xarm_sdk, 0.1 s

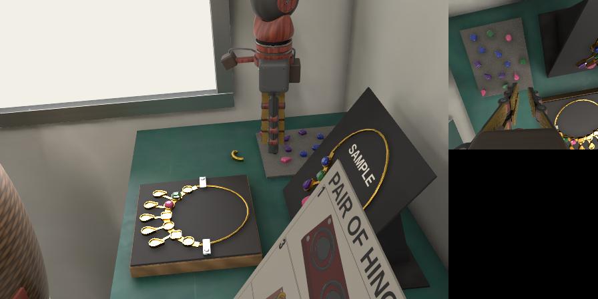R 503 440 74, -1 -1 -100, 21 -98 1, 22. Camera 660 -314 567, -27 79 -55, 96 29 -6
arm.set_servo_cartesian([502.9, 439.6, 74.4, 179.7, 0.5, 12.4])
arm.set_gripper_position(142)

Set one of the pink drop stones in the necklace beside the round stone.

arm.set_servo_cartesian([519.6, 459.4, 65.3, 180.0, 0.0, 23.4])
